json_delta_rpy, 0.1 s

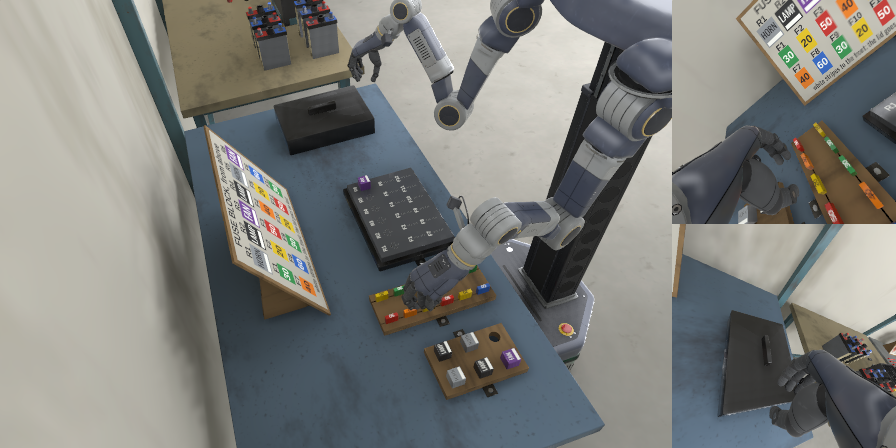R 383 -450 167, 0 1 -100, 83 -56 0, 30, tips 15 25 124, 21 69 125, 4 69 125, -12 70 122, -28 72 109. L 507 281 100, 0 0 -100, -100 0 0, 35, tips 15 -22 124, 23 -72 125, 7 -72 125, -10 -40 66, -21 -39 60. Base. Camera 785 795 993, -13 -65 -75, -95 29 -8

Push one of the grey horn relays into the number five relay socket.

{"right": {"grip": 0.32}, "left": {"position": {"x": 0.2, "y": 23.2, "z": -0.6}}}
